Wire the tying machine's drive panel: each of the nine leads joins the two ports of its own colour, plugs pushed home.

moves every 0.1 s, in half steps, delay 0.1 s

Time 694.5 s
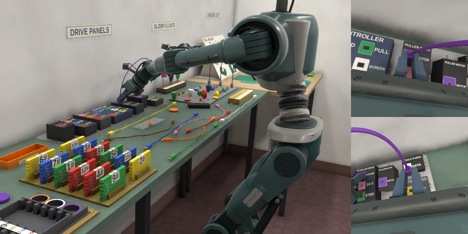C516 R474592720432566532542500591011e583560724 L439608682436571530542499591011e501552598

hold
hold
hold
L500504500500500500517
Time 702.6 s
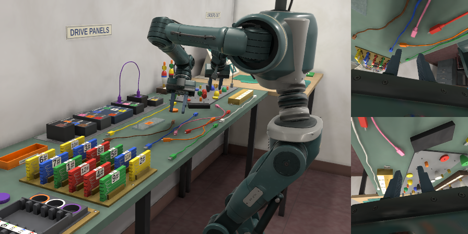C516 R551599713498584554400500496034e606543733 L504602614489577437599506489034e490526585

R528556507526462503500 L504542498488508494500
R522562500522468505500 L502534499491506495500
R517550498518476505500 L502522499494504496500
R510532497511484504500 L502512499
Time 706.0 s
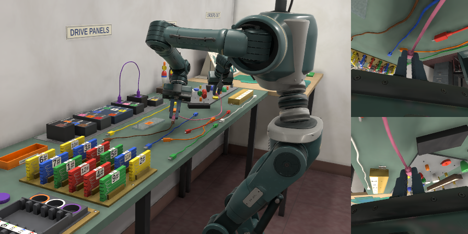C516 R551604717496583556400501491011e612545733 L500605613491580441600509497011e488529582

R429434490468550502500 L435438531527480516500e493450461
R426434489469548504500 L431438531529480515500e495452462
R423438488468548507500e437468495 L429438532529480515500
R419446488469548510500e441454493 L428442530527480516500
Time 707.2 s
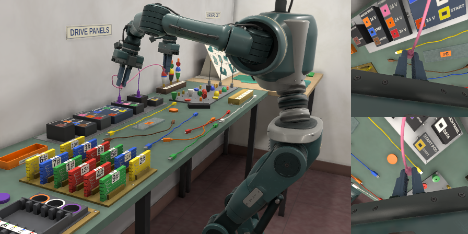C516 R489581710491599493447501585011e569537723 L447580626474596492582526552011e485516561

R381500488490548529500 L400498508527482516500e496514497
R383500487492548530500 L398498509528482517500e496522502
R391506481495546531500 L398500509528482517500e496526511
R405512473498546532500 L402500509527482516500e499526516
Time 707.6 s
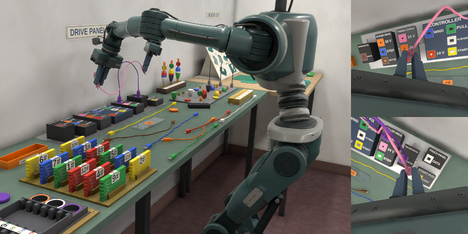C516 R463580706468594493480501598011e557538714 L424579628463593507570522568011e484520561

R432524455499546531500e485536478 L420510505530480517500e496526502
R458536431501544530500e496544487 L442522499534478519500
R475546416505542529500 L472540489535476521500
R485550414507542528500 L502556486535476521500
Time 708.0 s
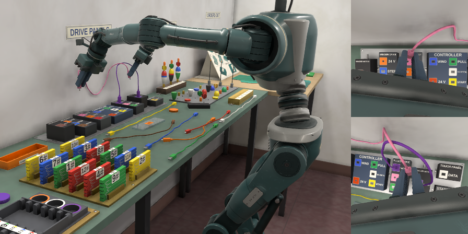C516 R450586695447585508513500599011e552544708 L408582627449584521556513582011e483525561

R494552423505538524500 L517562485532480516500
R502554439505532520500 L523562487526484512500
R510554464504522513500 L518554491517490507500
R511548481503512510500 L513546496508496503500
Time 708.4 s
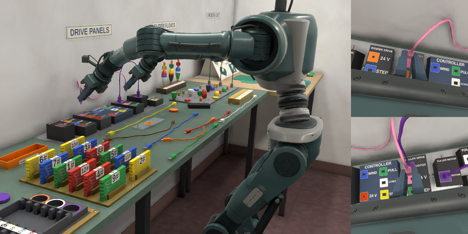C516 R449597679438574526538499592011e549553702 L412595624437572529543501590011e483531549

R508536494 L505530497
R504522498500502500500 L502516499
L500506500
Le501492502
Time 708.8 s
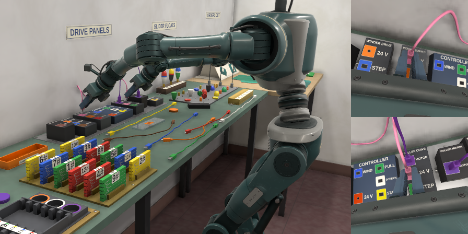C516 R451604678437572529542500591011e550558700 L412601624436571530542499591011e483536547

R500500500
hold
hold
R500500500
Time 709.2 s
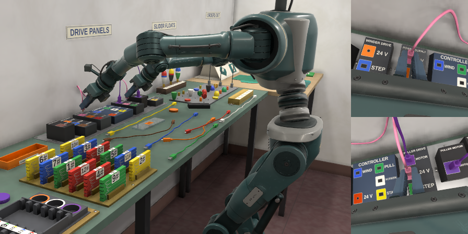C516 R451604678437572529542500591011e550558699 L413601624436571530542499591011e483535548

hold
L499500498
hold
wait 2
R499506503 L501506497501500502500
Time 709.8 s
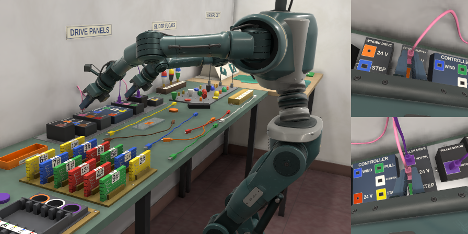C516 R451604678437572529542500591011e550558699 L412601624436571530542499591011e483535548

R499512503501500502500 L501512497
R499516503503500501500 L499516498
R497518504503500501500 L500518500
R496518502 L500524500
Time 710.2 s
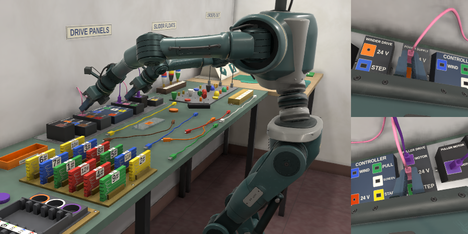C516 R450606679437572530542499591011e550559699 L412604623436570530542499591011e483536548

R498518501 L500528500499500498500
R500524500 L502536499497500495500
R498532501498500496500 L502542499
R501540502 L502538499497500495500
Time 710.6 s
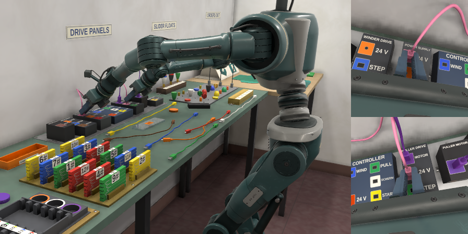C516 R450609679436570530542499591011e550561698 L412606623435570530542499591011e483539549

R501546502496500491500
R501542502
L503536501
L503520501498500496500
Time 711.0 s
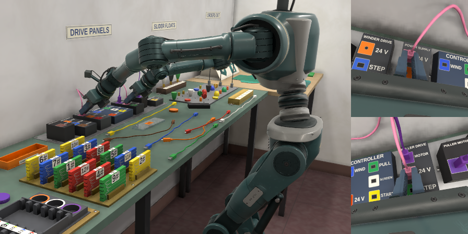C516 R450610679435570530542499591011e550562697 L412606623435570531541499591011e484539549

R501536502 L502506499499500498500
R501522502499500494500e496498502 L503502501
R501508502500500496500e498492505 Le498492501
R501504502499500498500
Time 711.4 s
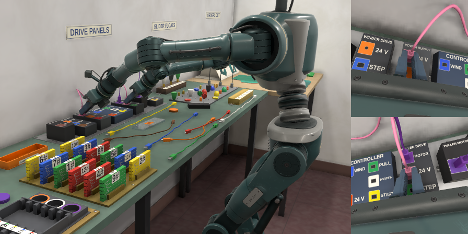C516 R450610679436570530542499591011e550561698 L412606623435570530541499591011e483540548

hold
hold
R501504502499500498515
hold
hold
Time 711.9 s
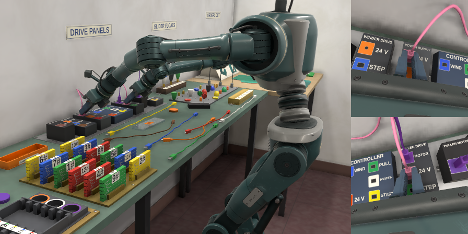C516 R450610679436571530541499591014e550561698 L412606623435570530541499591011e483538548

hold
R500498500
R493492503
R484486508
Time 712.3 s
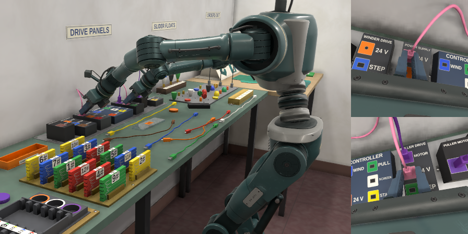C516 R450611679436571530541499591026e550561698 L412606623435570530541499591011e483538548

R474490510
R467494514
R469496515
R477498511
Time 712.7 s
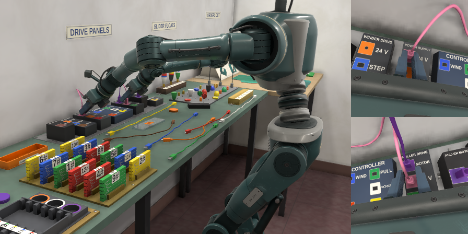C516 R445609681436571530541499591026e547559695 L412606623435570530541499591011e483538548

R487500506
R496500502 L502502499500502500500
hold
R502502499500500500474
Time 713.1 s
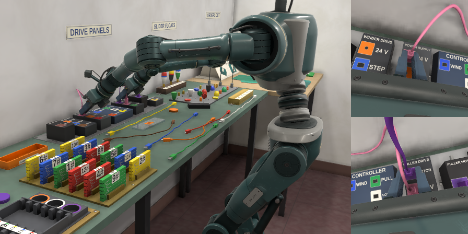C516 R442608683436571530541499591026e546558693 L412606623435570531542499591011e483538548

hold
hold
R501500502
hold
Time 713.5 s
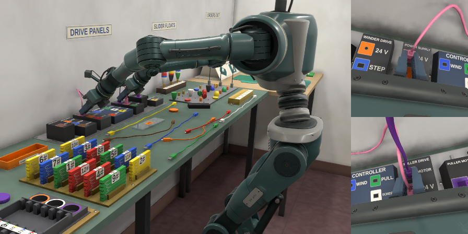C516 R442609683436571530541499591012e546558693 L412606623435570531542499591011e483539548

hold
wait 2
R498512501501502497500
R498526501500502496500
R500538500497500495500
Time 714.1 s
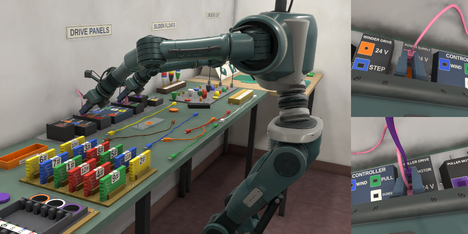C516 R442609683437571530542499591011e546558693 L412606623435569531542499591011e483539548

R500546500
R500548500497500493500
hold
hold
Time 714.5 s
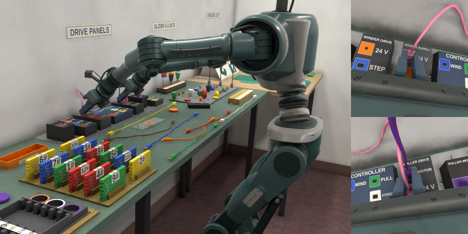C516 R441609683437571530542498591011e545559691 L412606623435569531542499591011e483539548

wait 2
R502544499497500493500
R502524499498500496500
R504506498499500498500e503496507
R504500498499500498500e503494507
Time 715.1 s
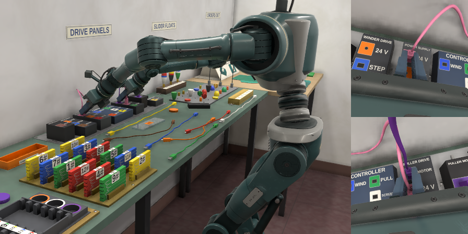C516 R441609683436571531542498591011e545559692 L412606623435569531542499591011e483539548

Re502496504
hold
hold
R504500498500500500517 L502502499499500498517
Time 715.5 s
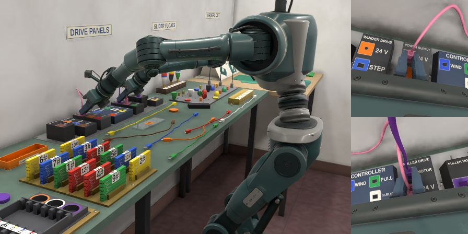C516 R441609683436571530542498591011e545559693 L412606623435570531542499591011e483539548

hold
hold
hold
L500498500
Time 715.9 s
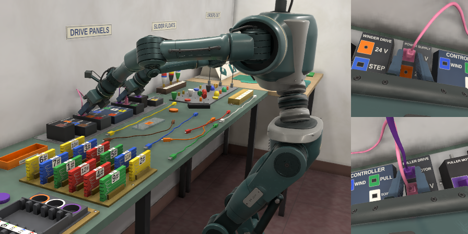C516 R442609683436571531542498591028e546559693 L413607623436570531542499591028e483539548

R505492496 L507490497
R516482492 L519478489
R531466485 L537456480
R541452480 L554438474
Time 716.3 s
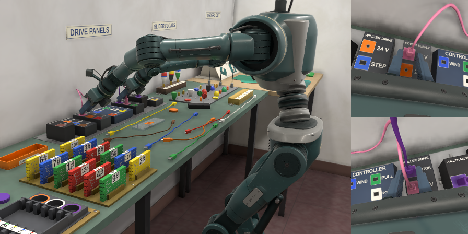C516 R443607682436571531542498591028e547558695 L415604622436570531542499591028e483537545

R550442476e508492521 L563428470e511456439
R557438475e520478537 L565426469500498500500e514454442
R560436473e516472539 L567426468e514458442
R560438473e515476531 L569428467497500499506
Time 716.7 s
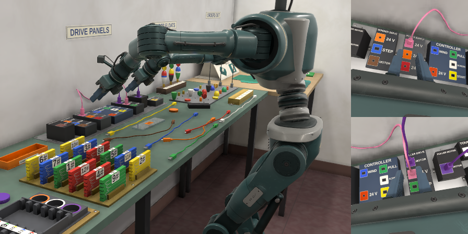C516 R454595677436571530542499591028e551555702 L428589616435570531542499591028e486528532

R560436471499498498500e511476523 L569436463492506497500
R561440471500496496506 L568450456484512494500
R565454469503490492500 L568472447472520489500
R570468466505482487500 L569490440462528485500
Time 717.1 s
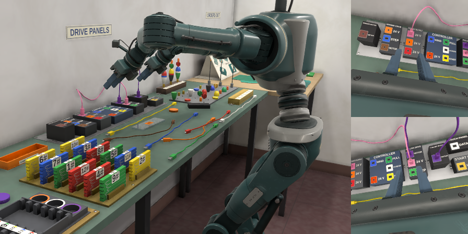C516 R467582671436571529540498591034e554550708 L443576608438573529546503589034e491521520

R575486462508472479500 L568506438456532483500
R577500461509464473500e513482518 L566516439455534484500
R577512461510460471500e512484516 L564524438454534482500
R577522461510460471500e511492513 L564528438454534482500
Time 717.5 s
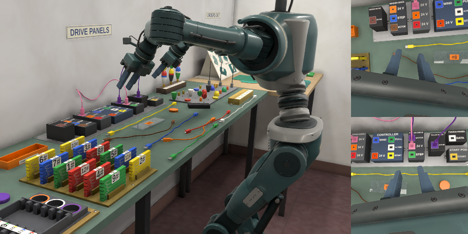C516 R483578663442578521521489597034e557547712 L458576595451586518565522572034e495517513

R575528462510460471500e506496508 L564528440454534482500
R576528464510460471500e502496504 L564528440454534482500e503490501
R574528465510460471500 L563528441454532482500e498490505
R573530463510460471500 L563528441454532482500e495494507
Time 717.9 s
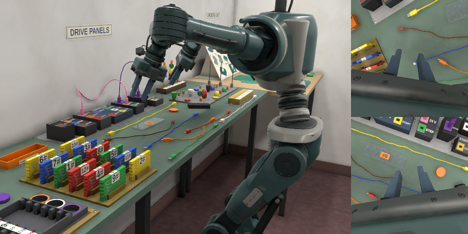C516 R500583655455588512488481597034e558545714 L472582582465594498584533543034e497516511

R573530463510460471500 L563528441455534484500e493496512
R575530462509460472500 L561526442456534483500e492496515
R574528465509460472500 L557524444456532483500
R574528465510460471500 L554526445455532484500
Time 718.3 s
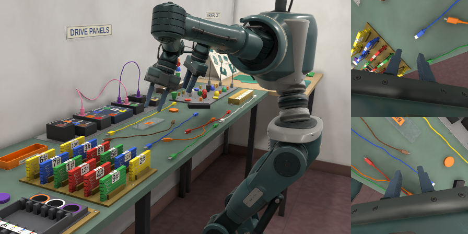C516 R516589647472596508455480587034e557546712 L485588569472593474595531509034e496515513

R574530465510460471500e475498476 L543528451455532484500
R572530465510460471500e471486472 L535532457456532483500
R567532468509462473500e471492467 L534540464462528485500
R560538471509464473500 L533552471470524488500
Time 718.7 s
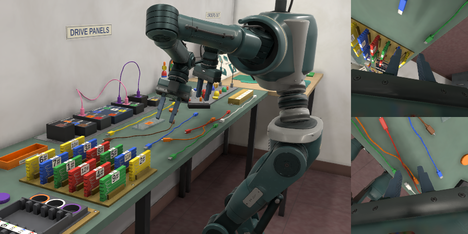C516 R532595639491599509427487567034e551545707 L495595558474583451596517477034e491516522

R545546478508466476500 L533560475476520492500
R529546486506472480500 L531562481479514492500
R516538492505482487500 L523548487486510494500
R507524497503488492500 L514530493492506497500
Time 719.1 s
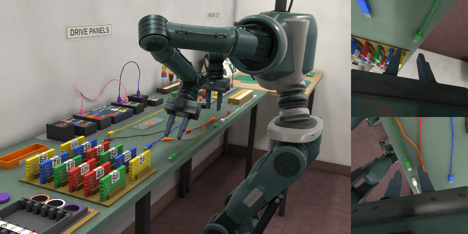C516 R542604634505599515411498546034e547549700 L502607553471573438592504461034e485525534

R502512499 L507514497497504499500
hold
R500500500
hold
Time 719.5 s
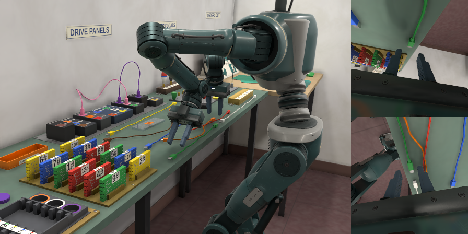C516 R543608634508598517409500541034e547551699 L504611552470571437590501457034e484529538

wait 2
L497508495500500500489
L497516488
L495524485
L495530485
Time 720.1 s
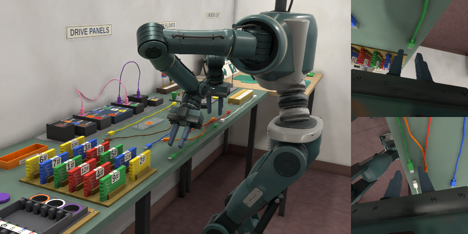C516 R543608634508598517409500542034e547550699 L503613551470571437590501457023e485530537

L494530487e505526487
L496526491e504526480
L497518495e506526486
L499510498e505518487
